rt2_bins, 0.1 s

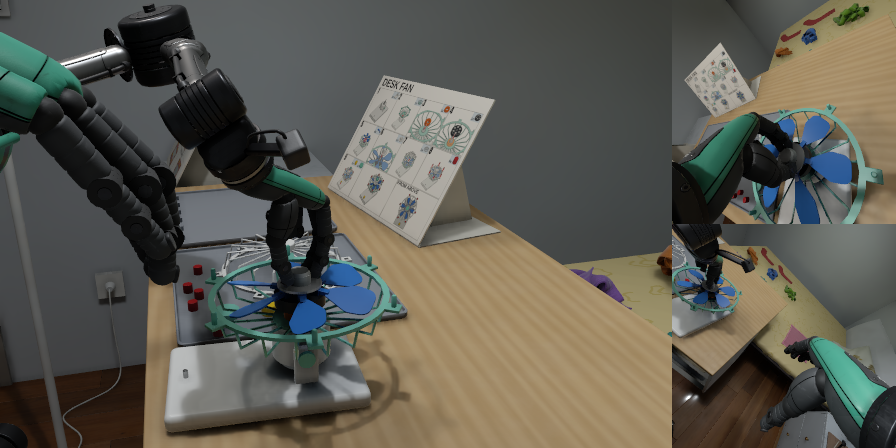R 420 -240 321, 0 0 -100, 91 42 0, 96, tips 15 -12 123, 21 106 124, 4 106 125, -13 107 122, -28 104 102. L 520 137 149, 0 0 -100, -66 -75 0, 22, tips 15 -28 125, 24 -64 126, 7 -66 126, -10 -40 66, -22 -39 59. Base. Camera 574 -511 442, -2 94 -34, 100 2 -1

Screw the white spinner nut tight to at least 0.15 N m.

0 128 128 128 128 128 128 0 128 128 128 128 128 128 128 128 128 128 128 128 128 128 128 128 128 128 128 128 128 238 128 129 128 128 128 128 128 129 128 128 128 128 128 128 128 128 128 128
